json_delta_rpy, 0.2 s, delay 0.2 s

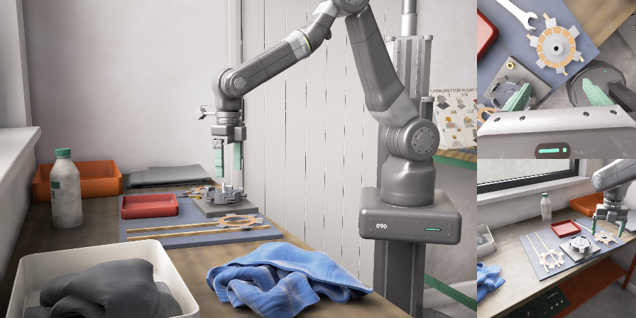R 281 -464 85, 0 0 -100, -99 17 0, 97. Camera 1455 -118 312, -95 -26 -16, -26 97 -1

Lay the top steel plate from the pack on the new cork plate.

{"arm": {"position": {"x": 32.5, "y": 4.8, "z": 1.3}, "rotation": {"roll": 0.0, "pitch": 0.0, "yaw": -5.0}}}
